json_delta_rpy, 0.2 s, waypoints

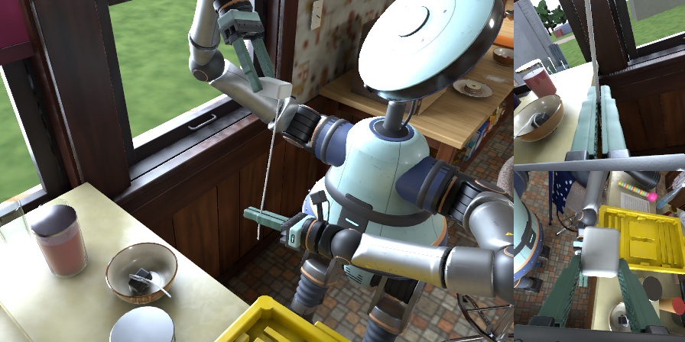R 306 -159 428, 18 66 -73, 96 5 28, 44. L 351 -145 140, 12 -98 -15, -96 -8 -26, 3. Camera 877 299 792, -61 -50 -61, -65 76 3

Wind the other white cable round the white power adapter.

{"right": {"position": {"x": -6.1, "y": -0.4, "z": 13.9}, "rotation": {"roll": 1.8, "pitch": 4.8, "yaw": 2.1}, "grip": 0.43}, "left": {"position": {"x": 56.8, "y": 16.6, "z": 27.9}, "rotation": {"roll": 1.3, "pitch": -13.9, "yaw": 3.9}, "grip": 0.08}}
